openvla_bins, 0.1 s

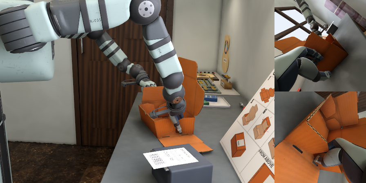R 153 143 962, 31 92 25, -3 -26 97, 0, tips 11 34 104, 16 43 105, 3 44 104, -10 43 101. L 61 44 1157, 25 95 -20, -31 27 91, 40, tips 12 -14 104, 17 -64 105, 4 -69 105, -11 -65 102. Base. Camera 390, 1 -97 -25

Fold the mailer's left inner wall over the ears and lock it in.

128 128 128 128 128 128 0 128 128 128 128 128 128 128 128 128 128 128 128 130 121 119 129 131 128 132 128 128 128 128 128 128 127 129 129 128 128 128 128 128 128
